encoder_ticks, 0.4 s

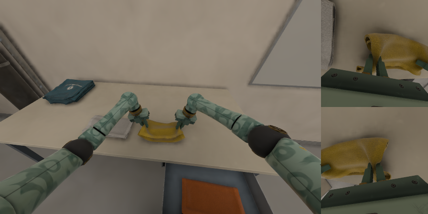R joints 75 11 -79 52 110 -87 57, 579 -49 881, -3 30 -95, 9 -95 -30, 10. L joints 51 17 -33 71 89 -116 71, 565 157 883, 3 -29 -96, 10 -95 29, 11. Torso joints 355. Base. Head 7 40. Camera 145 11 1401, 76 9 -64, 12 -99 0
2901,2176,1150,2643,3298,1059,2695,10,2634,2245,1668,2853,3062,728,2857,11,355,0,0,2048,2128,2503

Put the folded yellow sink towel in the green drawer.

2900,2294,1142,2834,3302,1047,2788,3,2617,2247,1641,2949,3102,685,2958,7,355,0,0,2048,2129,2503
